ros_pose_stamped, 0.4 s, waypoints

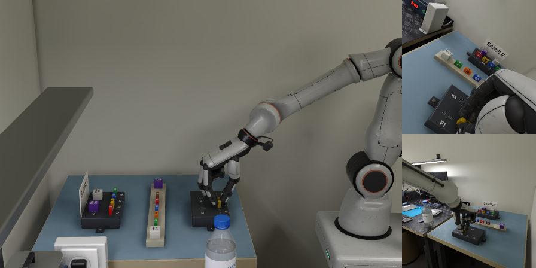R 511 28 60, 2 1 -100, 100 8 3, 2, tips 22 53 176, 34 77 177, 10 77 177, -14 61 79, -31 60 72. Camera 538 1444 734, 2 -95 -31, -100 -2 1
pose: {position: {x: 0.5112, y: 0.0283, z: 0.0604}, orientation: {x: 0.677, y: 0.736, z: 0.011, w: 0.007}}
gripper: {position: 0.0024}
thumb: {thumb_x: 0.0220, thumb_y: 0.0529, thumb_z: 0.1757}
index: {index_x: 0.0342, index_y: 0.0767, index_z: 0.1775}
middle: {middle_x: 0.0097, middle_y: 0.0765, middle_z: 0.1772}
ring: {ring_x: -0.0140, ring_y: 0.0611, ring_z: 0.0795}
little: {little_x: -0.0312, little_y: 0.0598, little_z: 0.0723}

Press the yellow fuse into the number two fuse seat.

pose: {position: {x: 0.5105, y: 0.0286, z: 0.0638}, orientation: {x: 0.676, y: 0.736, z: 0.007, w: 0.004}}
gripper: {position: 0.0000}
thumb: {thumb_x: 0.0239, thumb_y: 0.0776, thumb_z: 0.1663}
index: {index_x: 0.0314, index_y: 0.0654, index_z: 0.1729}
middle: {middle_x: 0.0082, middle_y: 0.0649, middle_z: 0.1716}
ring: {ring_x: -0.0143, ring_y: 0.0608, ring_z: 0.0788}
little: {little_x: -0.0307, little_y: 0.0597, little_z: 0.0724}
